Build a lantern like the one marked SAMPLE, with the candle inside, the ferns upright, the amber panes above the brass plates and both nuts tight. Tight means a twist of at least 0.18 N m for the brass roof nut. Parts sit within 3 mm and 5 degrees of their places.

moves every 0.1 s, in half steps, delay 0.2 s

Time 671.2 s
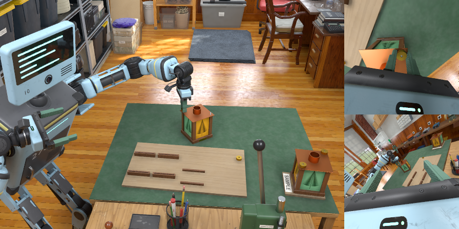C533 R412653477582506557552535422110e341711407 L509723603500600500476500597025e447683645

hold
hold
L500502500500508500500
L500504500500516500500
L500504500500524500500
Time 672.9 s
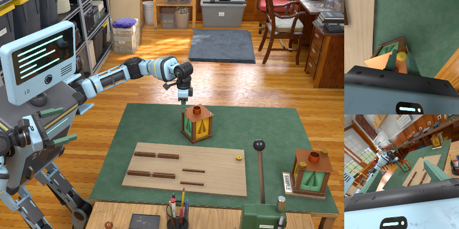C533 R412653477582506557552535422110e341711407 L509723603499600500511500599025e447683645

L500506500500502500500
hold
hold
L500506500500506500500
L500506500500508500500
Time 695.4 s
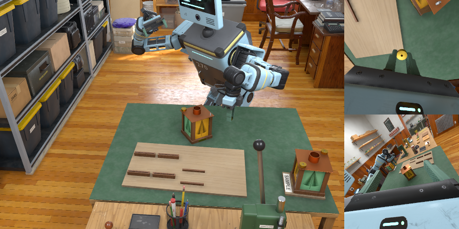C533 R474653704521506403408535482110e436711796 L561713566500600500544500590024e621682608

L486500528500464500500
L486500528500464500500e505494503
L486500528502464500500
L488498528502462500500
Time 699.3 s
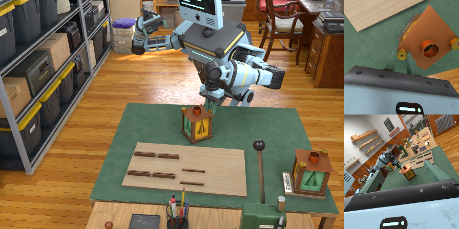C533 R474653704521506403408535482110e436711796 L542720592500600500425500566024e616681607

L500512500
L500508500
hold
hold
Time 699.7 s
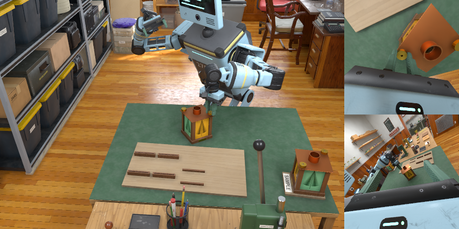C533 R474653704521506403408535482110e436711796 L542722592500600500425500566024e616682607

hold
L500502500500542500500
L500502500500584500500
L500502500500600500500e502500500
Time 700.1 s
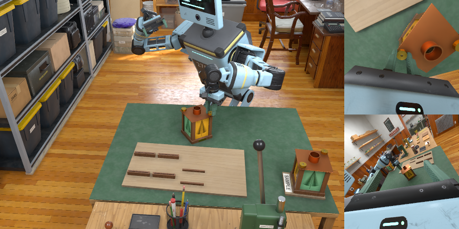C533 R474653704521506403408535482110e436711796 L542722592500600500428500569024e616682607

L498502502500600500500
L498502502500600500500
L498502502500602500500
L498502502500600500500e500500500
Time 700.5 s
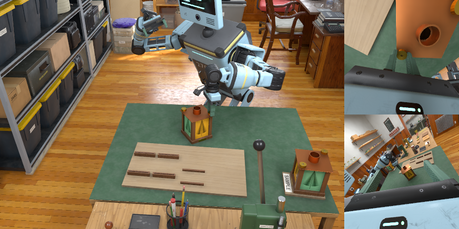C533 R474653704521506403408535482110e436711796 L543722592500600500492500600024e616683607

L497502504500600500500
L497502504498600500500
L498502502498600500500
L498502502500600500500
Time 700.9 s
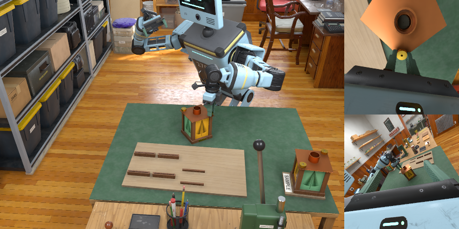C533 R474653704521506403408535482110e436711796 L543722592500600500563500577024e616684607

L500502502500600500500e498500500
L499502504500600498500
L499502504500600498500
L500502502500600500500
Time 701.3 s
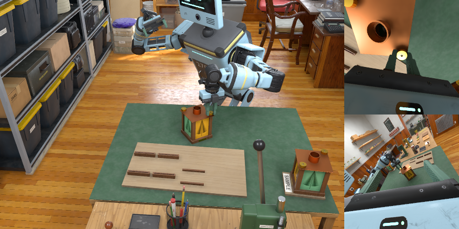C533 R474653704521506402408535482110e436711796 L542722592500600500599500513024e616684607

L500502502500600498500e498500500
L502502502500600498500
L502502502500596498500
L502502500500582498500
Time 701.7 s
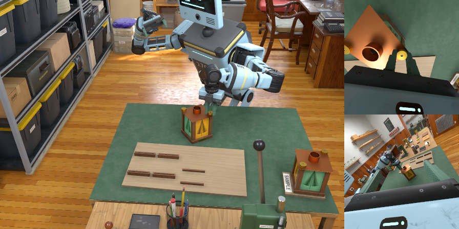C533 R474653704521506402408535482110e437711796 L542722592500600500582500442024e616685607

L502502500500568498500e502496502
L504502501498560498500e500506498
L504502499498542498500
L502502498500518500500
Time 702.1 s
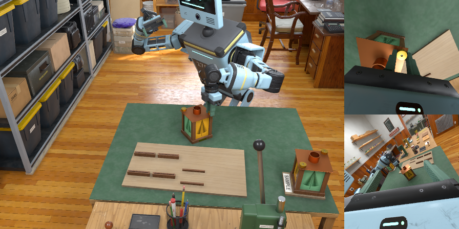C533 R474653704521506403408535482110e436711796 L542722592500600500535501406024e615686606

hold
hold
L500500500500500500500
hold
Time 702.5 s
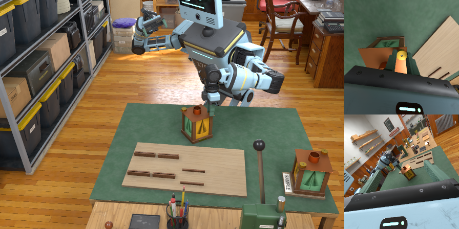C533 R474653704521506403408535482110e437711796 L542722592500600500521500402024e615686606

hold
hold
L500500500500500500510
L500500500500500500509
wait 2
L500500500500494500500
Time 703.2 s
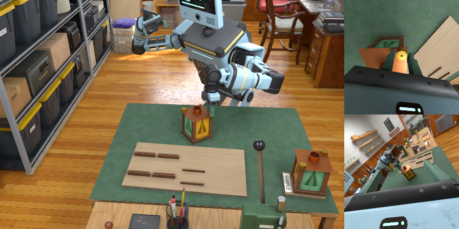C533 R474653704521506403408535482110e437711796 L542722592500600500521500402033e615686606

L500500498500458500500
L502500498500418500500
L502500498500398500500
L500500500500394500500e504494503
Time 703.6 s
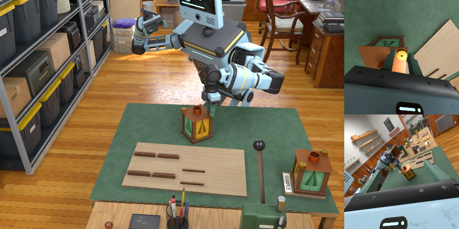C533 R474653704521506402408535482110e437711796 L542722592500600500542500409033e615686606

L500500500500392500500
L500500500500392500500
L500500500500394502500
L500500500500396502500
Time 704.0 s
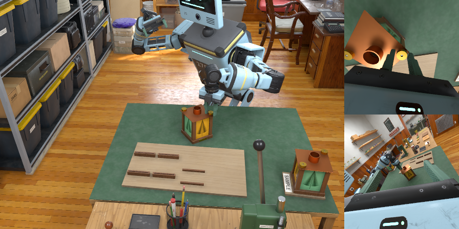C533 R474653704521506402408535482110e437711796 L542722592500600500595500468033e615686606

L500500500502394502500e502492502
L500500500502392500500
L500498500500394500500
L500500500500394500500
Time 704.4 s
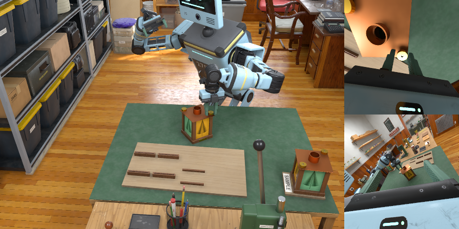C533 R474653704521506402408535482110e436711796 L542722592500600500589500545033e616685607

L500500500500394502500
L500500500500394502500e500496500
L500500500500394500500
L500502500500394500500
